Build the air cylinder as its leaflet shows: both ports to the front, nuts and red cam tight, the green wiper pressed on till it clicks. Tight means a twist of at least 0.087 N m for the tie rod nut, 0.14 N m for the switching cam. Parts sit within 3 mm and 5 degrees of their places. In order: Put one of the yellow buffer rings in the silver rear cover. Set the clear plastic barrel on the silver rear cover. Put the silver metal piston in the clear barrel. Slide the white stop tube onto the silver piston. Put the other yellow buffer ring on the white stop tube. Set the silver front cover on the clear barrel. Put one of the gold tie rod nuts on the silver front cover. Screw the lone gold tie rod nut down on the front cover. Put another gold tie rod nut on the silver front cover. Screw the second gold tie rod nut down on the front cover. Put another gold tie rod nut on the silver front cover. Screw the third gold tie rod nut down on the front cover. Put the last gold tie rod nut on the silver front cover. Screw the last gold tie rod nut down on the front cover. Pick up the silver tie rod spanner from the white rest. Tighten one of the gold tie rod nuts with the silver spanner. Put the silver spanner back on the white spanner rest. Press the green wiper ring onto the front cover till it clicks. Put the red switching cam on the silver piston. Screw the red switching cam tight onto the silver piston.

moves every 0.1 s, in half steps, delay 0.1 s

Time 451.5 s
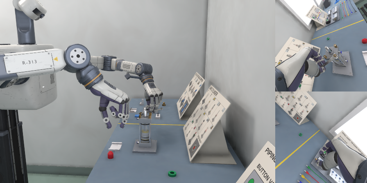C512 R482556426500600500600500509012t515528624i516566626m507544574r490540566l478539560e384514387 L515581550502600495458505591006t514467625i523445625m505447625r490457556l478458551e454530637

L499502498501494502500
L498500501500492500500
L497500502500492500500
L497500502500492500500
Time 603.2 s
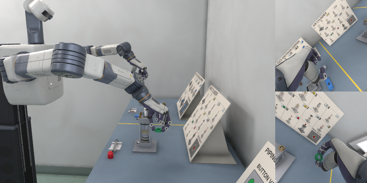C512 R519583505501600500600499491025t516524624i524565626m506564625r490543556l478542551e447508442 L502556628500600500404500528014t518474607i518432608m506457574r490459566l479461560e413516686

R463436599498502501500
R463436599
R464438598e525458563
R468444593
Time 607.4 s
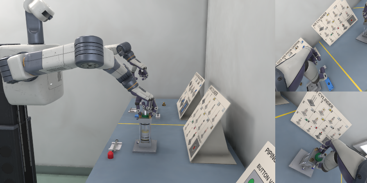C512 R507580536500600499599500490038t515520624i524573626m506573625r490540562l479539558e458505463 L502556628500600500404500528014t518474607i518432608m506457574r490459566l479461560e413516686

R498484501r500500502l500500501
R498488501r500500502
Rr500500502l500500501
hold
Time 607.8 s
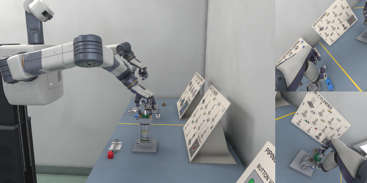C512 R507578536500600501599500490038t515520624i524573626m506574625r490540565l479539559e457504463 L502556628500600500404500528014t518474607i518432608m506457574r490459566l479461560e413516686

hold
Rt500511500i500493500m500489500
hold
Rt500505500i500493500m500494500
Rm500499500
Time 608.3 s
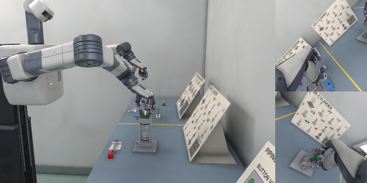C512 R507578536500600501599500490023t515528625i524568626m506565626r490540566l479539560e457504463 L502556628500600500404500528014t518474607i518432608m506457574r490459566l479461560e413516686

Rt500507498i499494498m500496498r500500499l500500499
Rt500503500i500497500m500498500r500500501l500499500
Rt500507498i499495499m500496499r500500499l500500499
Rt501513496i499492498m500493498r500500497l501500497
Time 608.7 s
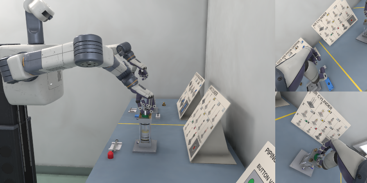C512 R507578536500600501599500490014t515533624i524562625m506562625r490540566l478539559e457504463 L502556628500600500404500528014t518474607i518432608m506457574r490459566l479461560e413516686

Rt500498500i500501500m500501500r500500501l501500500
R502502499t499496502m500503501
R502504499t499496502i500504501r500500502l500500502
R500506500
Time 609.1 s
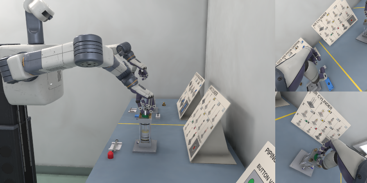C512 R507578536500600501599500490015t515531625i524561625m506562625r490540566l479539559e457504463 L502556628500600500404500528014t518474607i518432608m506457574r490459566l479461560e413516686

R500508500t500500499
R500512500t500501499
R500514500
R498516501i500499500
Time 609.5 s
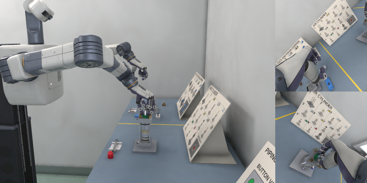C512 R507579536500600501599500490017t515530624i523563626m506562625r490540566l479539560e458505463 L502556628500600500404500528014t518474607i518432608m506457574r490459566l479461560e413516686

hold
hold
R497510499t501502500
R497504499m500502502
R499498498
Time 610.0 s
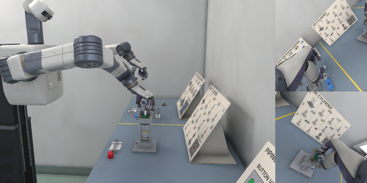C512 R507579536501600500599500490015t515532624i523562626m506562624r490540566l479539560e458505463 L502556628500600500404500528014t518474607i518432608m506457574r490459566l479461560e413516686

R500494500t501494500i500506500m500508502
Rt500488500i500511500m500515501
Rm500514500
Rm500505499
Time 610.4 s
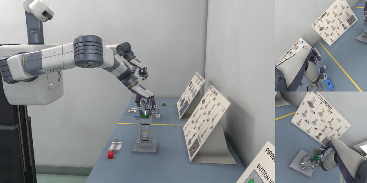C512 R507578536500600500599500490036t515522624i523571626m506575626r490540566l479539560e457504463 L502556628500600500404500528014t518474607i518432608m506457574r490459566l479461560e413516686

Rm500498500
Rm500497500
hold
R500506500
R500512500
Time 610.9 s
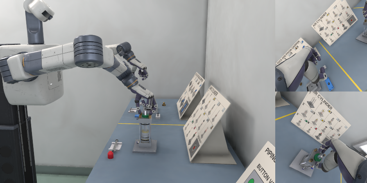C512 R507578536500600501599500490038t515520624i523573626m506574626r490540566l479539560e457504463 L502556628500600500404500528014t518474607i518432608m506457574r490459566l479461560e413516686

R500516500e502502503
R500514500
hold
hold
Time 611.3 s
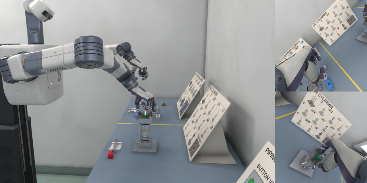C512 R507581536500600501599500490038t515520624i523573626m506574626r490540566l479539560e458505463 L502556628500600500404500528014t518474607i518432608m506457574r490459566l479461560e413515686

hold
Rt500505500i500494500m500494500
hold
Ri500494500m500494500
Rt500504500i500494500m500494500
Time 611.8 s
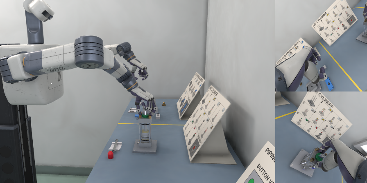C512 R507581536500600501599500490029t515524624i523568626m506568626r490540566l479539560e458505463 L502556628500600500404500528014t518474607i518432608m506457574r490459566l479461560e413515686

Rt500499500i500496500m500497500
Rt500504499i500497499m500498499
Rt500508498i499497498m500497498r500500497l500500497
hold
Rt501508499i499495499m500495499r500500497
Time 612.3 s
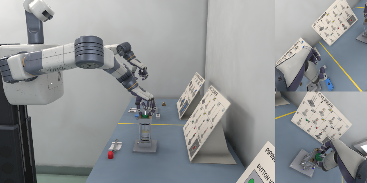C512 R507581536500600501599500490026t515525624i524566625m506566626r490540564l479539558e458505463 L502556628500600500404500528014t518474607i518432608m506457574r490459566l479461560e413515686

Rr500500497l501501498
Rl501501498
Rr500500497l500501498
hold
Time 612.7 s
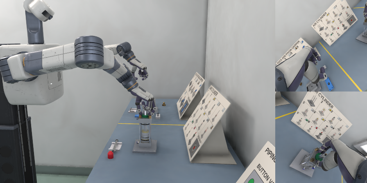C512 R507581536500600501599500490025t515525624i524565626m506566626r491540561l479540555e458505463 L502556628500600500404500528014t518474607i518432608m506457574r490459566l479461560e413515686

Rm500496498r499501498l500500498
hold
R499498498
R499496498r500501499l500501499
R500494500
R500494500
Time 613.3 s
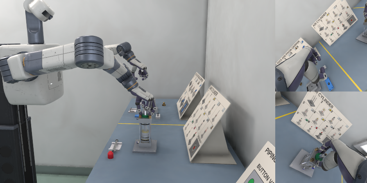C512 R507581536500600501599500490025t515525624i524566626m506566626r490541558l478541553e458505463 L502556629500600500404500528014t518474607i518432608m506457574r490459566l479461560e413515686

hold
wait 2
Rt500504499i500498499m500498499
Rt500501500i500501500m500500501
Rt500498500i500502500m500502500
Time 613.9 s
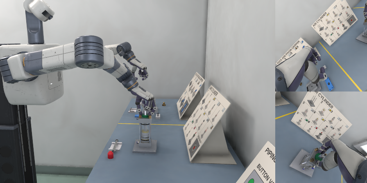C512 R507580536500600501599500490026t515525625i524566626m506566626r490541558l478541552e458505463 L502556628500600500404500528014t518474607i518432608m506457574r490459566l479461560e413515686

Rt500496500i500504500m500504500
Rt500495500i500507500m500506499r500500502l500500502
Rt500498500i500505500m500504500r500500503l500500503
Ri500502500m500502500r500500504l501498505
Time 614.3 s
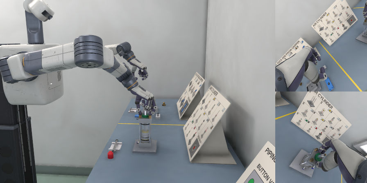C512 R507580536500600501599500490034t515521625i524570626m506571626r490541558l478541553e458504463 L502556628500600500404500528014t518474607i518432608m506457574r490459566l479461560e413515686

Rr500500504
Rl500500502
R500496500r500500502l500500502
R500486500r500500502
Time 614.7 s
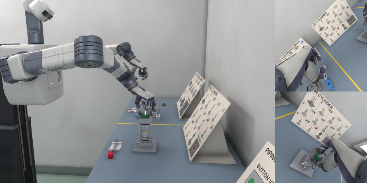C512 R507580536500600501599500490036t515521625i524572626m507572626r490541564l478540558e458504463 L502556628500600500404500528014t518474607i518432608m506457574r490459566l479461560e413515686

R500470500
R498456501r500499501
R500442500r500499501
R500444500e490466499
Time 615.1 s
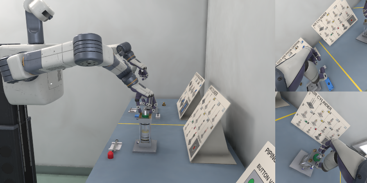C512 R507574536500600501599500490036t515521625i524572626m507572626r490541565l479539559e456501462 L502556628500600500404500528014t518474607i518432608m506457574r490459566l479461560e413515686

R500456500
R500474500
R500488500
hold
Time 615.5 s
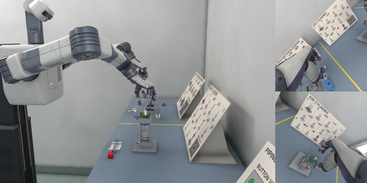C512 R507566536500600501599500490036t515521625i524572626m507572626r490540566l479539559e455497462 L502556629500600500404500528014t518474607i518432608m506457574r490459566l479461560e413516686

R500500500
hold
R497500499t500497500i500503500m500503500
R492502496500498500500
R482504488500494500500t500498500
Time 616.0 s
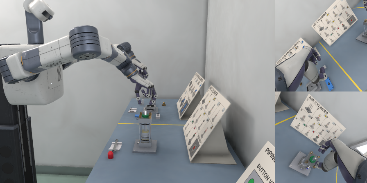C512 R507566536500600501599500490039t515520625i524574626m507574626r490540566l479539559e455497461 L502556628500600500404500528014t518474607i518432608m506457574r490459566l479461560e413516686

R463508474499486498500
R442512459499478498500
R421516447500470500500
R411516439501466502500e444504408
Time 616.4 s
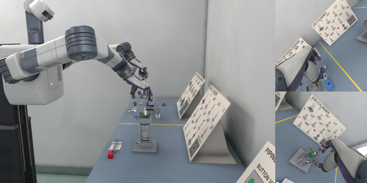C512 R501568532501600500600499498042t515519625i524575626m507575626r490540566l479539559e452497455 L502556629500600500404500528014t518474607i518432608m506457574r490459566l479461560e413516686

R406518435501464502500e432506401
R408518437500464500500e426510407
R407522439498464501500
R411526442498466501500
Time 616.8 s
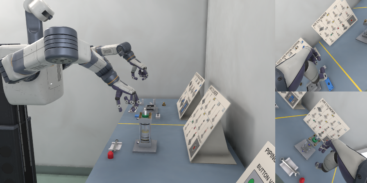C512 R481571519501600500597499524042t515519625i524575626m507575626r490540566l479539559e436500432 L502556628500600500404500528014t518474607i518432608m506457574r490459566l479461560e412516686

R426540450498472501500
R446558462501478502500
R468582478501488502500e481550474
R486600490
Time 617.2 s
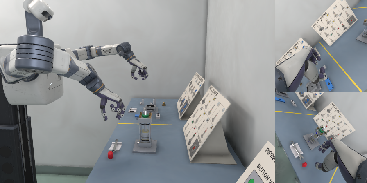C512 R468580510501600500591499540042t515519625i524575626m507575626r490540566l479539559e426508422 L502556628500600500404500528014t518474607i518432608m506457574r490459566l479461560e413516686

R496610498498498501500
R500608500
R502594499e518560509 Le498500501
R500574500e513548508
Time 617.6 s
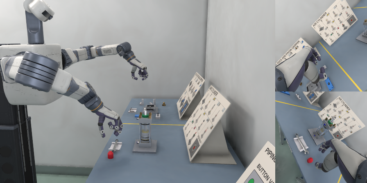C512 R467598509500600499591500542042t515519625i524575626m507575626r490540566l479539559e429518423 L502556629500600500404500528014t518474607i518432608m506457574r490459566l479461560e413516686

R500550500e508530504
R498530501e504518502
hold
R500504500
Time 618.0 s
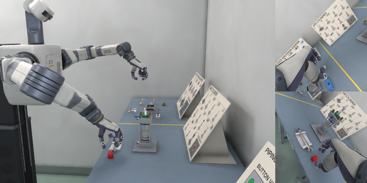C512 R467609509500600500591500542042t515519625i524575626m507575626r490540566l479539559e431525424 L502556628500600500404500528014t518474607i518432608m506457574r490459566l479461560e413515686

hold
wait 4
R500506500
R500514500
R500528500502500499500
